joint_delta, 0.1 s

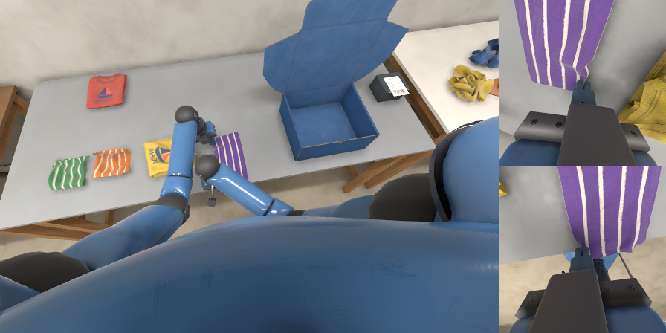R joints -46 5 99 -2 -105 46, 355 56 820, 3 -3 -100, 0 -100 3, 2. L joints -13 21 76 12 -88 -165, 575 59 817, 10 -23 -97, -3 97 -23, 2. Torso joints 692. Base. Camera 88 -12 1594, 39 -8 -92, -20 -98 0

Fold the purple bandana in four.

R499503498497494500540 L500500503500496501540 B500500500
